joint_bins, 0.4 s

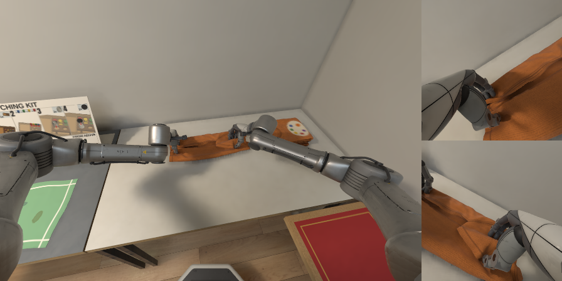R joints 46 41 -60 91 43 -44 49, 719 -118 21, -3 26 -97, 95 31 5, 45, tips 14 21 134, 25 80 135, 6 84 135, -11 80 131. L joints 59 50 -88 103 25 -60 102, 680 173 19, 2 -10 -99, -98 -17 -1, 41, tips 14 -23 133, 25 -79 135, 7 -81 135, -12 -76 131. Torso joints 721. Base. Head 0 46. Camera 135 0 640, 69 0 -72, 0 -100 0

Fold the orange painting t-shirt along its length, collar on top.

128 128 128 128 128 128 128 110 129 127 128 128 128 128 129 127 128 128 127 128 128 128 128 128 128 128 128 96 129 129 129 128 130 128 128 129 127 128 130 128 128 128 128 128 128 128
